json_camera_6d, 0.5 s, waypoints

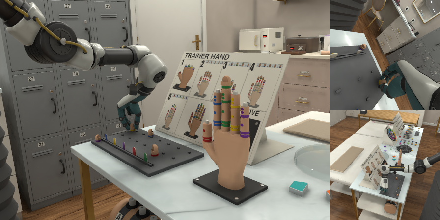R -110 52 1051, 14 90 41, -90 -6 42, 8, tips 14 35 124, 24 60 125, 6 57 125, -10 40 60, -21 40 55. Base. Camera 331, -5 -97 -24
{"arm": {"position": [-0.110, 0.052, 1.051], "rotation": [-0.403, 0.431, -0.807, -0.905, -0.057, 0.422], "gripper": 0.008, "thumb": [0.014, 0.035, 0.124], "index": [0.024, 0.060, 0.125], "middle": [0.006, 0.057, 0.125], "ring": [-0.010, 0.040, 0.060], "little": [-0.021, 0.040, 0.055]}, "base": [0.000, 0.000, 0.000]}

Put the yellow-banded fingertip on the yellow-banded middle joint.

{"arm": {"position": [-0.112, 0.014, 1.041], "rotation": [-0.411, 0.431, -0.803, -0.901, -0.058, 0.430], "gripper": 0.000, "thumb": [0.016, 0.045, 0.121], "index": [0.023, 0.055, 0.124], "middle": [0.006, 0.055, 0.124], "ring": [-0.010, 0.041, 0.057], "little": [-0.021, 0.041, 0.052]}, "base": [0.000, 0.000, 0.000]}
